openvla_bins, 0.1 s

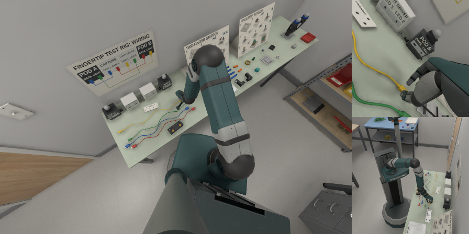R 39 -139 980, 14 28 95, -50 -80 31, 7, tips 16 32 123, 16 63 124, 6 43 73. Base. Camera 894, 0 -36 -93

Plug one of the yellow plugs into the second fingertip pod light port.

128 129 132 128 128 128 2 128 135 126 129 121 126 128 128 126 128 128 128
